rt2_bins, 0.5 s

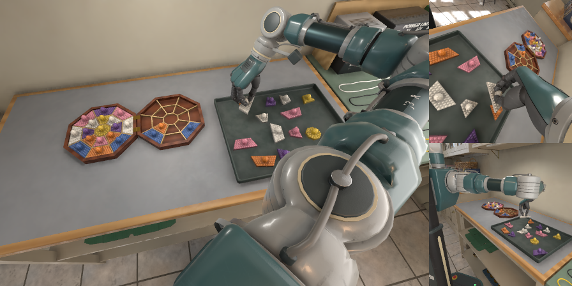R 344 -461 887, -10 -12 -99, 35 93 -14, 7, tips 15 35 124, 24 55 125, 6 59 125, -10 43 56, -22 42 51. Base. Head -46 57. Camera 99 -56 1345, 38 -39 -84, -72 -69 0

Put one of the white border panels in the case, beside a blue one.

0 181 179 123 123 157 190 255 128 128 128 128 128 128 128 128 128 128 128 128 128 128 128 128 128 128 128 128
